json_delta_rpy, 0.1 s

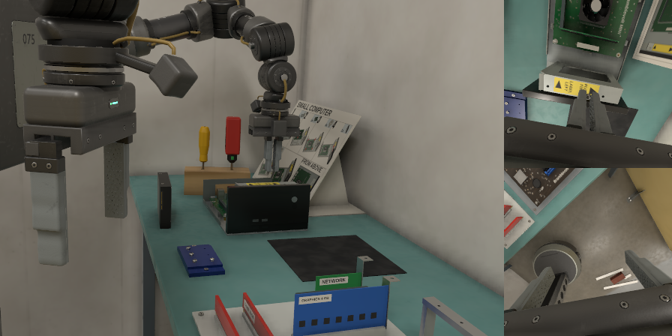R 425 -468 259, 0 0 -100, 0 -100 0, 110. L 505 322 152, 0 0 -100, 91 41 0, 7. Base. Camera 622 -879 411, -13 97 -21, 99 15 4

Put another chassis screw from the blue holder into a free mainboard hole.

{"left": {"position": {"x": 6.5, "y": 16.6, "z": -11.4}, "grip": 0.00}}
